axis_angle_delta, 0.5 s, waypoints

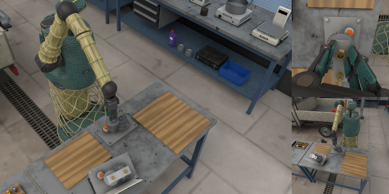R 693 -107 186, 1 1 -100, -98 18 -1, 30. Base. Camera 1598 -658 1455, -51 47 -72, 64 77 5

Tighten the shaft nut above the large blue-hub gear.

position: 0.0 0.1 0.0; rotation: 0.00 0.00 1.00 25.5
base: 0.0 0.0 0.1
